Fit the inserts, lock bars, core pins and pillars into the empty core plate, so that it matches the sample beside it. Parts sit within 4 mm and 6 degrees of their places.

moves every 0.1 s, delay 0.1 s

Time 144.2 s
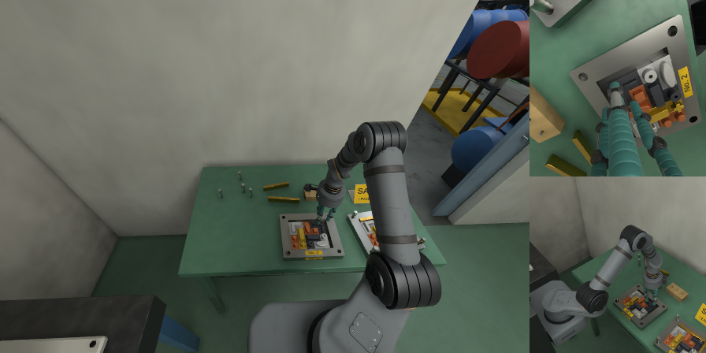C546 R558700382500600501535501406038e562577350

R470497534499484500500
R468502536499483500500
R468503537500483500500
R467503538501482500500
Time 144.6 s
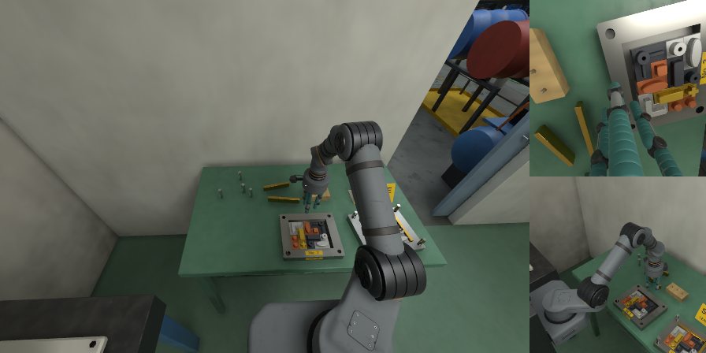C546 R545699397500600499556499417038e554581356

R467504538501482500500
R468506536501483500500
R470510535501484500500
R476514528502487500500
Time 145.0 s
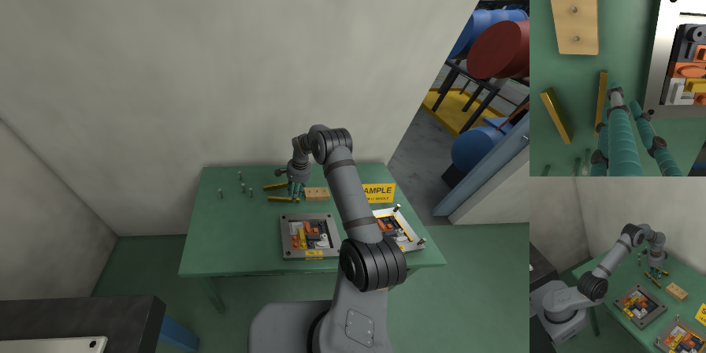C546 R531701413500600499576499435038e542591365

R485517517502492500500
R494514509
R499508504501499501500
R501504501
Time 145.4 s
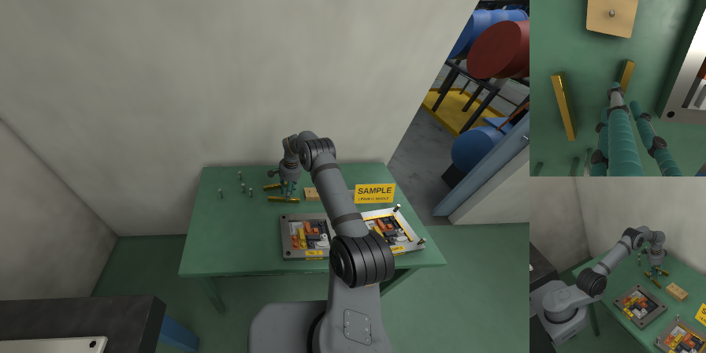C546 R525707419500600499583499444038e536603370

R500501501501500500500
hold
hold
hold
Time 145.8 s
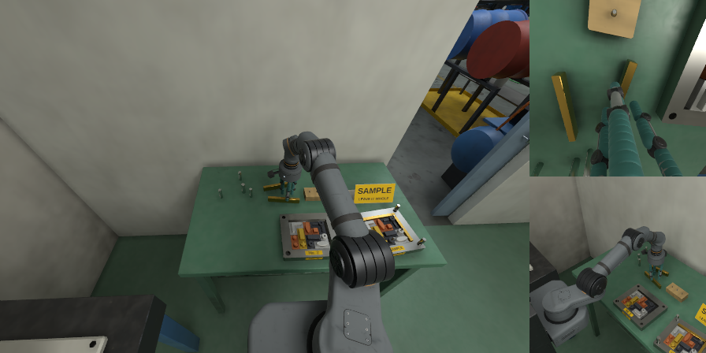C546 R525708419500600500583500444038e536603370

R501505499
R501510499
R500511499
R500509500
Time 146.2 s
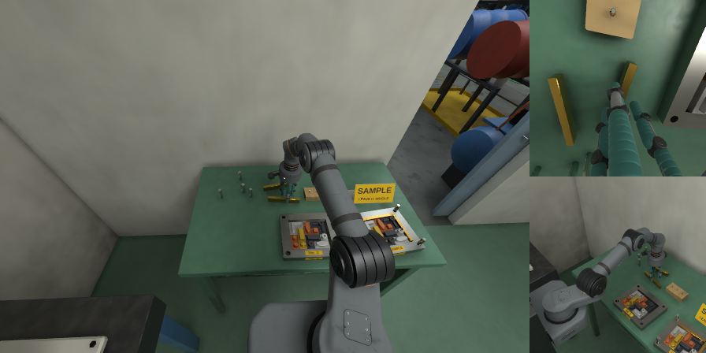C546 R525711419500600500583500444038e536605370

R500505500
R500502500
R500501500
hold
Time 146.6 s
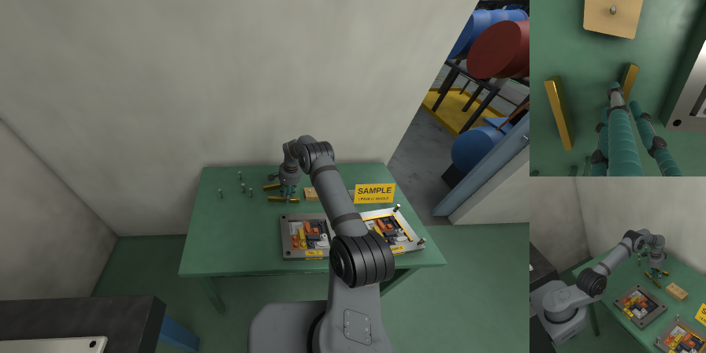C546 R525713419500600500583500444038e536606371

hold
R500500500500500500472
hold
hold
hold
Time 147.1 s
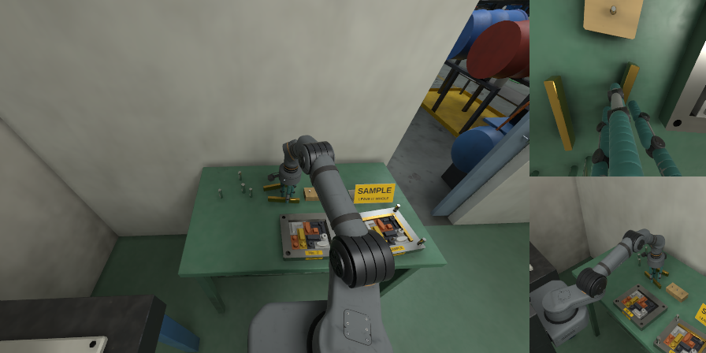C546 R525713419500600500583500444031e536607371

hold
hold
hold
hold
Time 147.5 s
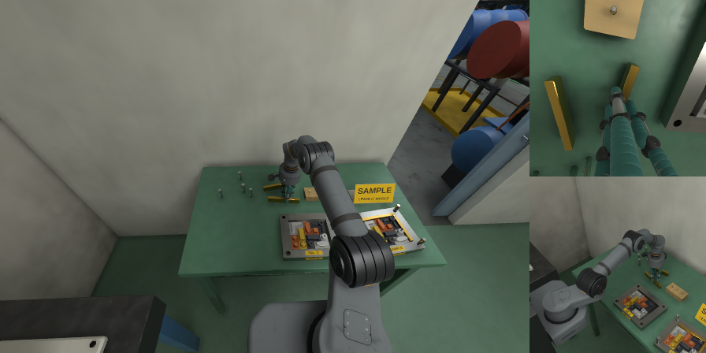C546 R525713419500600500583500444023e536607371

hold
hold
R500495500
R500490500
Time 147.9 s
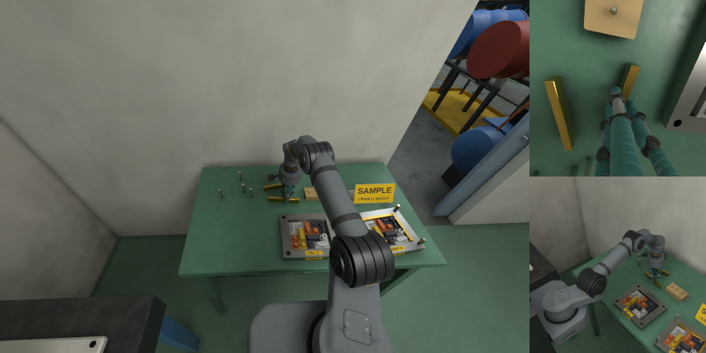C546 R525713419500600500583500444022e536607371

R501480498
R505475493
R513474483500498501500e516472487
R521478471500497501500
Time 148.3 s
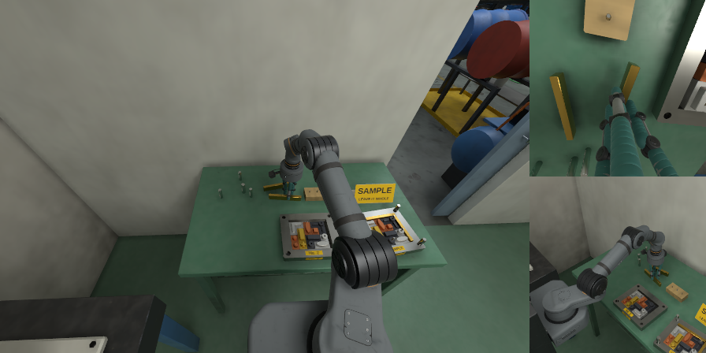C546 R527705417500600500583500444022e537600369

R526481465500496501500
R526484463499496501500
R525486464498496500500
R525487463498496500500
